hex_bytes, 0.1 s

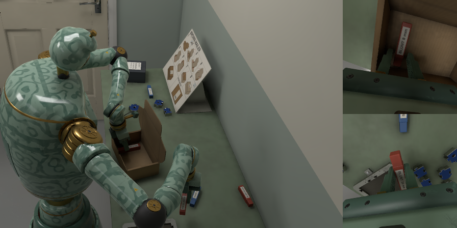R 135 1131 934, 7 100 -5, 99 -8 -14, 21. L -113 1204 1282, 21 97 8, 39 0 -92, 32. Base. Camera 1245, 5 62 78, 100 -8 0

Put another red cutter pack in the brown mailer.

8946E07DF80F81C900DCA8337FE7108017607FFB4E800800800
